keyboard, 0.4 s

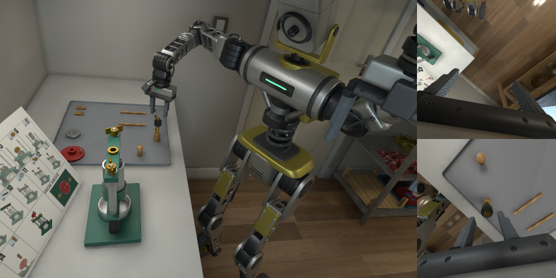R -100 595 978, 0 100 0, -95 0 31, 45. L 262 204 303, 0 100 0, 68 0 -73, 110. Base. Camera 739, 10 57 81, 99 -17 0

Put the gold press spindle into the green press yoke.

R> a1 f21 w1
